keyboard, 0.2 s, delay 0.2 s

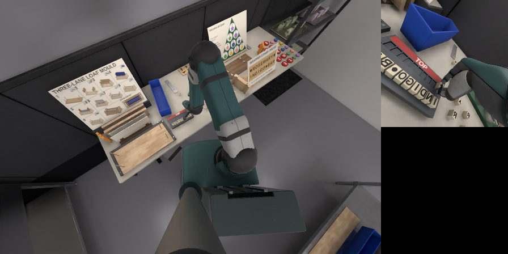R -22 854 484, 7 99 7, -51 -2 86, 4, tips 15 32 124, 16 59 126, 7 45 63. Base. Head -3 68. Camera 893, 0 93 37, 100 0 0

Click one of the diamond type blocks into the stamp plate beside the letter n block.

> f4 x4
